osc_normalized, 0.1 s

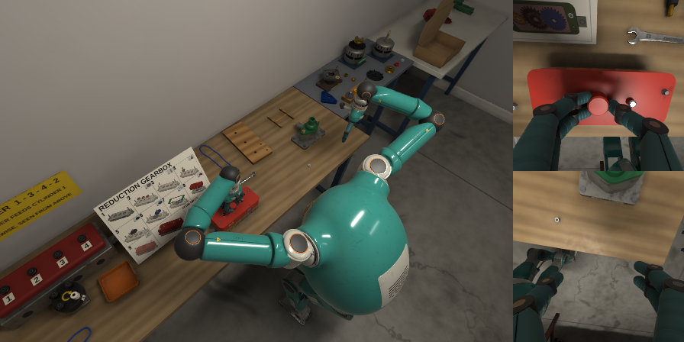R 303 -400 203, 0 1 -100, 23 -97 -1, 101, tips 0 -60 145, 12 58 146, -12 59 146. L 419 208 89, 2 -3 -100, -1 -100 3, 20, tips 0 20 145, 12 -18 146, -12 -16 146. Base. Camera -86 577 1195, 42 -41 -81, -68 -73 2

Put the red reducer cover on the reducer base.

[0.000, 0.000, 0.000, 0.000, 0.000, 0.000, -0.61, 0.000, 0.000, 0.000, 0.000, 0.000, 0.000, 0.000, 0.000, 0.000, -0.003, -0.003, -0.019, 0.000, 0.000, 0.000, 0.92, 0.000, 0.000, 0.000, 0.000, 0.000, 0.000, 0.000, 0.000, 0.000, 0.000, 0.000, 0.000]
